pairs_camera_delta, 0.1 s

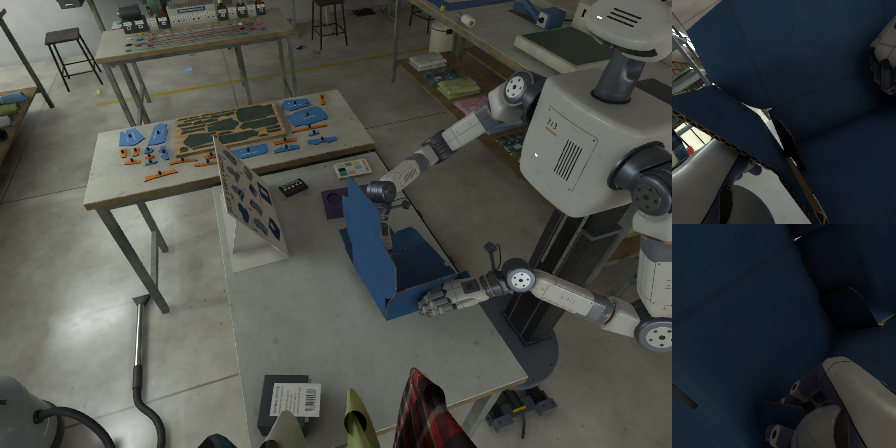R 119 115 1263, -35 74 57, 31 67 -68, 0, tips 18 41 124, 19 54 125, 4 46 122, -12 46 119, -27 49 108. L 282 221 1080, -37 62 69, 92 14 36, 96, tips 15 12 123, 18 -98 126, 4 -106 125, -13 -106 121, -28 -103 103. Base. Camera 1799, -4 -70 -71

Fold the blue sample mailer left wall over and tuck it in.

R: position x=+8 y=+14 z=+11 rotation rx=+0.5 ry=+0.5 rz=-1.6 thumb thumb_x=+4 thumb_y=+40 thumb_z=-25 index index_x=+0 index_y=-21 index_z=-11 middle middle_x=+0 middle_y=-5 middle_z=-3 ring ring_x=+0 ring_y=+1 ring_z=+0 little little_x=+0 little_y=+0 little_z=+0 | L: position x=-3 y=+2 z=+13 rotation rx=-4.8 ry=+9.7 rz=-3.0 thumb thumb_x=+0 thumb_y=-1 thumb_z=+1 index index_x=+3 index_y=+3 index_z=+1 middle middle_x=+0 middle_y=+1 middle_z=+0 ring ring_x=+0 ring_y=+1 ring_z=+0 little little_x=+0 little_y=-2 little_z=+0 | base forward=+0 left=+0 turn_left=+0.0
